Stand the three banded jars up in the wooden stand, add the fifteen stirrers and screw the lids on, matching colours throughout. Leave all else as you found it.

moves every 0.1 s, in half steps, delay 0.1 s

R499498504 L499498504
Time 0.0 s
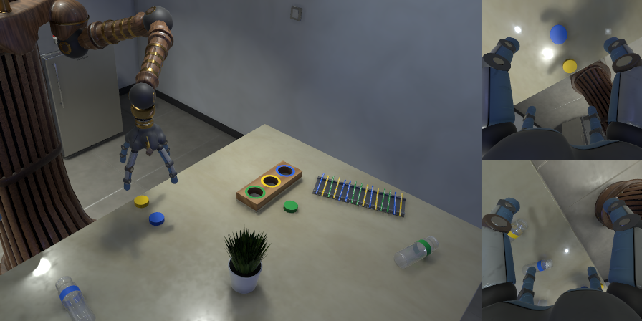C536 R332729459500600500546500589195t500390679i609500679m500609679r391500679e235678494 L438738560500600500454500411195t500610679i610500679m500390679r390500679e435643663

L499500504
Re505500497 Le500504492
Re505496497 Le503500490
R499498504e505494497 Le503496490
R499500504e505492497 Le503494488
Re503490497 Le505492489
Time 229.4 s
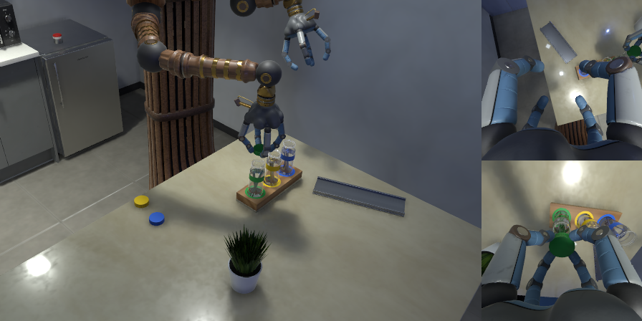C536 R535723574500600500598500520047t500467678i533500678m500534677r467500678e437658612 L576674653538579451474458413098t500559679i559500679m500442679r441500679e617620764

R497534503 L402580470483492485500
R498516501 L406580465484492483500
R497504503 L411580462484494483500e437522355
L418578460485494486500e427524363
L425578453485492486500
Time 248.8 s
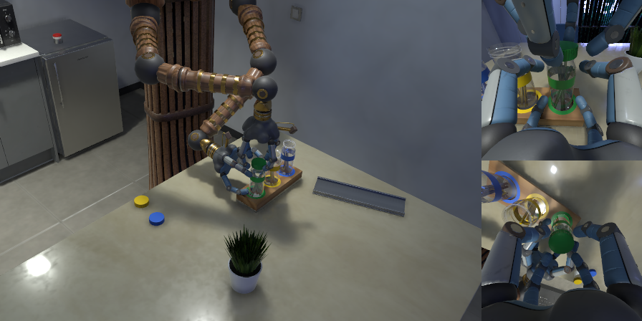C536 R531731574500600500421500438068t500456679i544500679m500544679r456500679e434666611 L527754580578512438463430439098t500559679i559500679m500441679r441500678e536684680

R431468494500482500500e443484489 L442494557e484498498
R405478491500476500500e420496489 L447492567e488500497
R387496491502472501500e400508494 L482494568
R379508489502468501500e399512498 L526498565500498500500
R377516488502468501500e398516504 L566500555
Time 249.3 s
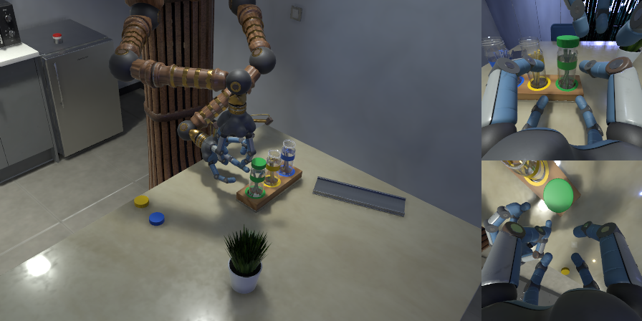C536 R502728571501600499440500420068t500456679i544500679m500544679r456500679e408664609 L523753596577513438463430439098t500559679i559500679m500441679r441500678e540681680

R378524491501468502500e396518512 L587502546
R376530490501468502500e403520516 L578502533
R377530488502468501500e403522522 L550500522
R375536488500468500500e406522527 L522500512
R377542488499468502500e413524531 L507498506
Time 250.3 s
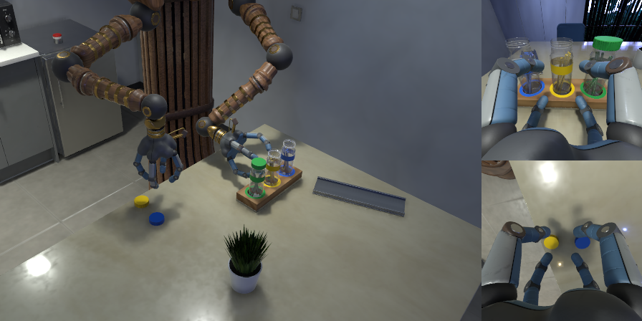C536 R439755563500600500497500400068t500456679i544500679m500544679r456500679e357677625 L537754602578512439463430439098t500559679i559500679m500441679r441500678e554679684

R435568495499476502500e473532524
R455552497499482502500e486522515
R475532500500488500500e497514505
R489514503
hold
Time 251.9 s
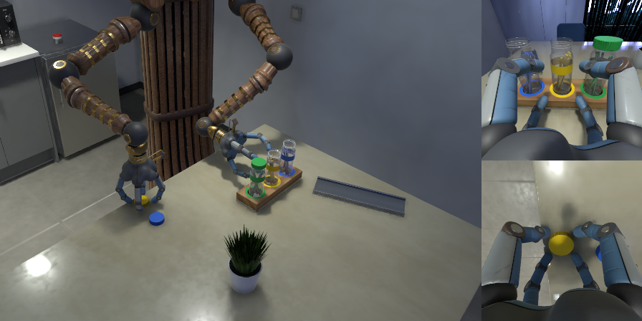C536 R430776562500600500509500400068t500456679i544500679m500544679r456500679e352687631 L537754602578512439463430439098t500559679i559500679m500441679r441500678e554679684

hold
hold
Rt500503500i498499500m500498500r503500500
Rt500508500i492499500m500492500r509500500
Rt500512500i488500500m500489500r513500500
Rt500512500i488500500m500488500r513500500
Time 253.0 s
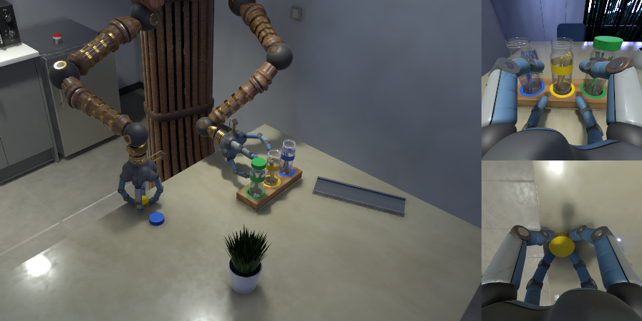C536 R430776562500600499509499400048t500467679i534500678m500534679r467500679e352687631 L537754602578512439463430439098t500559679i559500679m500441679r441500678e554679684

Rm500467482
Ri468501482r534499481
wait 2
R501488502500498500500
R503472503500496500500e504482493
R509448504500490500500e503468488
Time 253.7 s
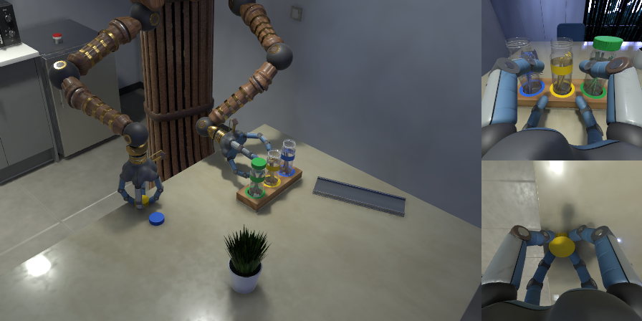C536 R430774562500600500511500401046t500468678i533499678m500534678r467501678e352686631 L537754602578512439463430439098t500559679i559500679m500441679r441500678e554679684

R516424508500482500500e506460485
R534406513500470500500e514452479
R552396516500460500500e524446473
R570398518500456500500e540446465
R585406522502454501500
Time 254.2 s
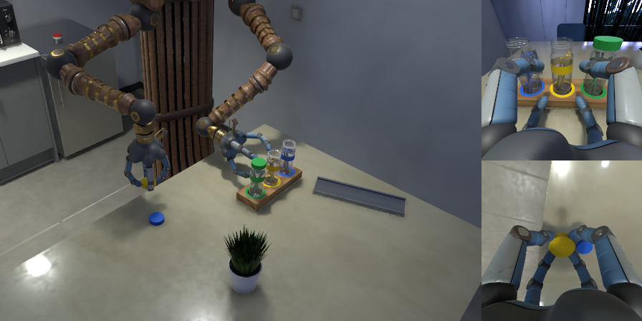C536 R443747565500600499544499410046t500468678i533499678m500534678r467501678e355672625 L537754602578512439463430439098t500559679i559500679m500441679r441500678e554679684

R598420528502452501500
R606430530500452500500e572464461
R610438531500452500500e581466461
R614444530500452500500e588472463
R620452532500452500500e598480466
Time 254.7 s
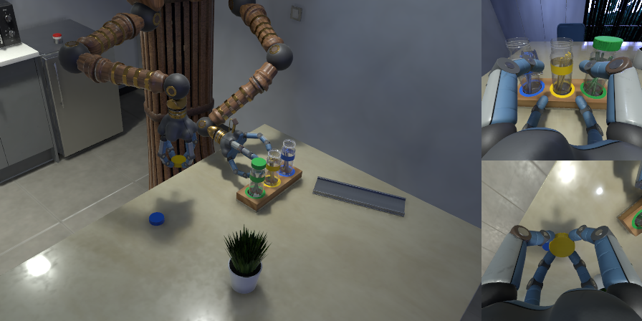C536 R470731572500600499576500436046t500468678i533499678m500534678r467501678e375661615 L537754602578512439463430439098t500559679i559500679m500441679r441500678e554679684

R621456534500452500500i468502482r534498481e603478469
R621462534500452500500e609482473
R623466535500452500500e608488481
R623470535500452500500e616490485
R623476535500452500500e620490492
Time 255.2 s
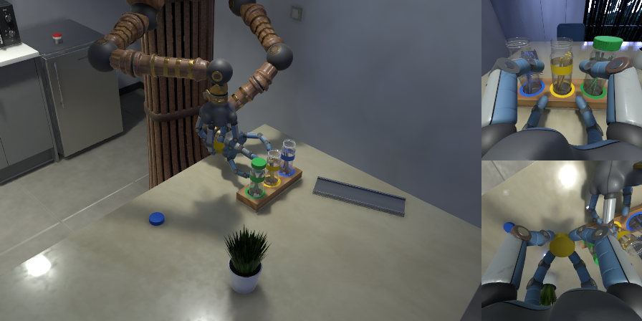C536 R507720581499600500598501481046t500468678i533500678m500534678r467500678e403656609 L537754602578512439463430439098t500559679i559500679m500441679r441500678e553679684

R625480535501452498500e620490499
R625488535499452498500e621500505
R626492533498452499500e623498514
R619508534498454499500e621510520
R602522529499460498500e604516521
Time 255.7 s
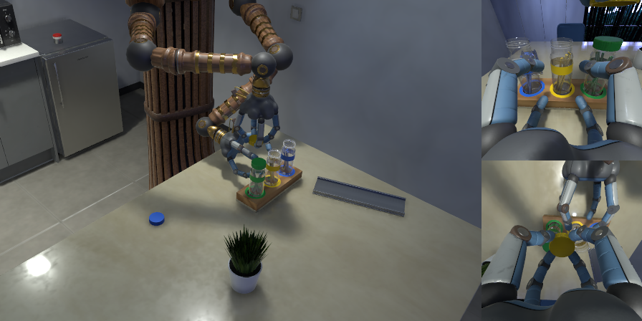C536 R537719589499600500597501522046t500468678i533500678m500534678r467500678e436654611 L537754602578512439463430439098t500559679i559500679m500441679r441500678e553679684

R579534523499468498500e579518521
R550540515498480499500
R525538509498488499500
R507530504
R499518502
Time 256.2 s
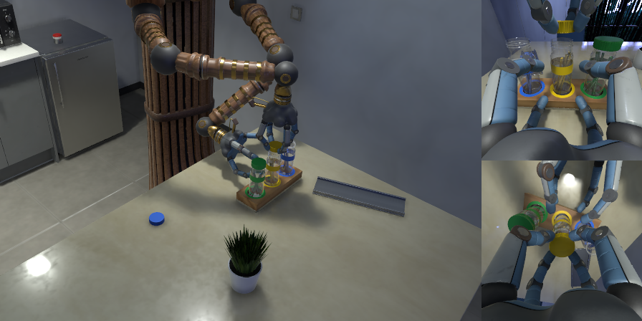C536 R550729592499600500592501540046t500468678i533500678m500534678r467500678e449659615 L537754602578512439463430439098t500559679i559500679m500441679r441500678e553679684

R499506504
hold
hold
hold
hold
R497500503 L507498498
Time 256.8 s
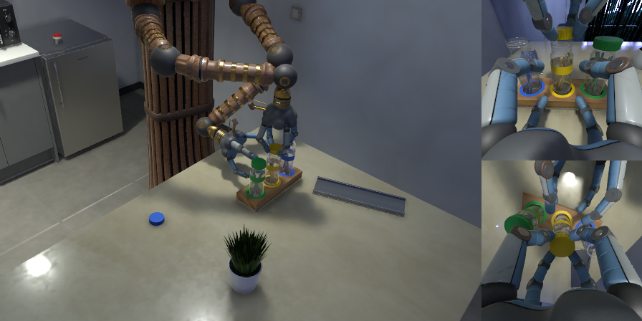C536 R550730592499600500592501540046t500468678i533500678m500534678r467500678e448659615 L537754602578512439463430439098t500559679i559500679m500441679r441500678e553679684

R495504503 L515498491
R497510503 L525496484
R501514504 L535498478
R501514504 L540498475
R501510504 L538498475t500497500i497500500m500503500r502500500
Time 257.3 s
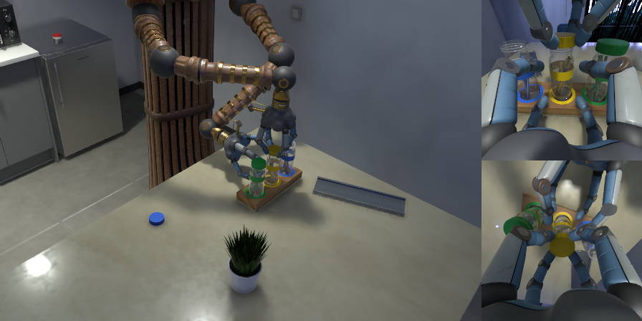C536 R550732592499600500592501540046t500468678i533500678m500534678r467500678e448661615 L543754597578512439463430439098t500559679i559500679m500441679r441500678e556678685

L528498480t500495500i495500500m500505500r504500500
L517498490r504500500
L509498498
Lt500493498i490500498m500510498r510500498
Lt500498500i498500500m500502500r501500500
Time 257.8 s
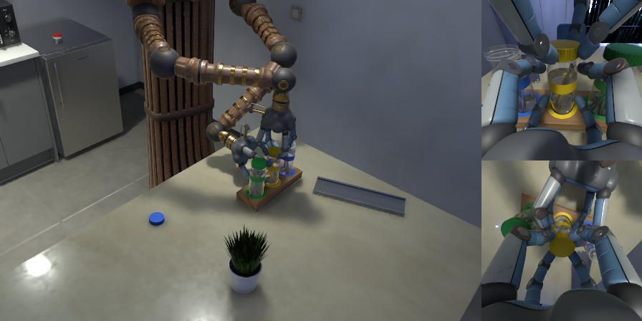C536 R550733592499600499592501540046t500468678i533500678m500534678r467500678e447662615 L549754593578512439463430439088t500554679i554500679m500446679r445500678e557678685

Lt500501500i502500500m500499500
Li504500501m500496501
Rm501467481r534497481 Li500500501m500500501r499499501
Li493500500m500507500
Li488500500m500512500
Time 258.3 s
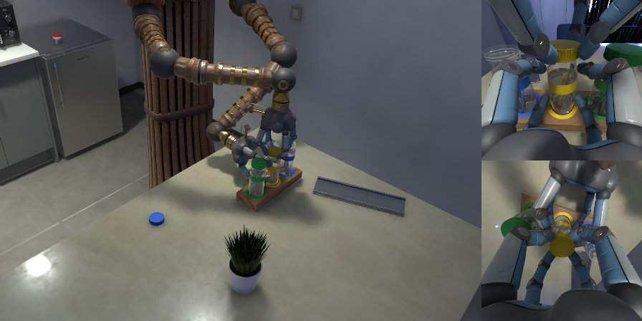C536 R550733592499600499592501540046t500468678i533500678m500534678r467500678e447662615 L549754593578512439463430439086t500554679i553500679m500448679r445500679e557678685

Li488500500m500512500
Lt500498500i498500499m500501499r504500499
L499498502t500491498i493501496m499507496r513500496
Lt500485496i485502493m498516493r522499494
Lt500484495i480503492m498521492r523499493
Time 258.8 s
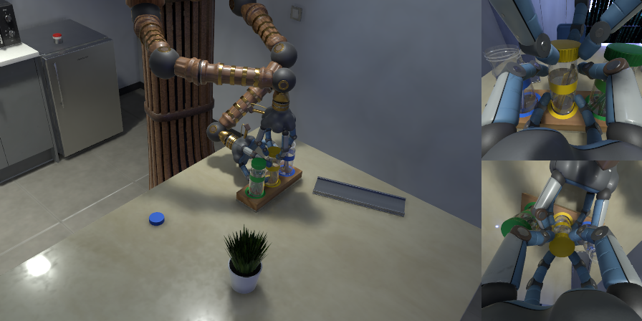C536 R550733592499600499592501540046t500468678i533500678m500534678r467500678e447662615 L549754593578512439463430439077t500551678i545498678m502455678r450502678e557678685

Lr519497495
Lt500487496m496520493r517495495
R501502502 Li481505493
Lm495519493r517494495
hold
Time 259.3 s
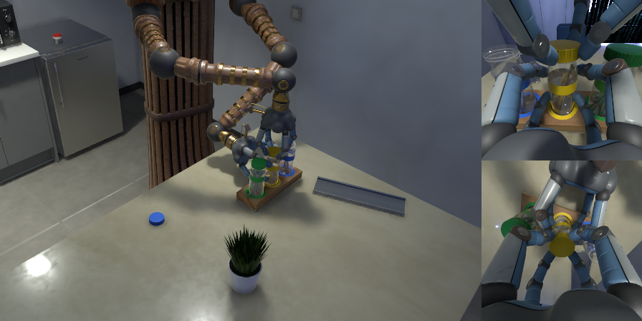C536 R550733592499600499592501540046t500468678i533500678m500534678r467500678e447662615 L549754593578513439463430439074t500550678i545498678m502456678r452503678e557678685

hold
R501502502500512500500 Li481506493r517493495
R501502502500528500500
R501502502500554500500e509506504 Li481507493m494518493r517492495
R501502504498580499500
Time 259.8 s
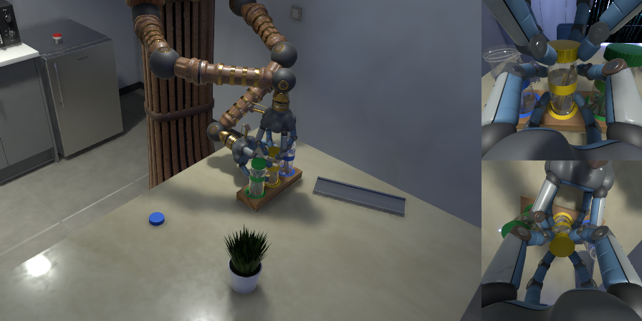C536 R550733592499600500598501519046t500468678i533499678m500534678r467500678e448662615 L549754593578513439463430439074t500550678i545498678m502456678r451503678e557678685

R501502502498594499500e507506504
R501502502501596498500 Li481508493r517491495
R501502502501596498500e510502503
R501502502498598499500
R501502502498598499500 Li481509493m493519493r517490495
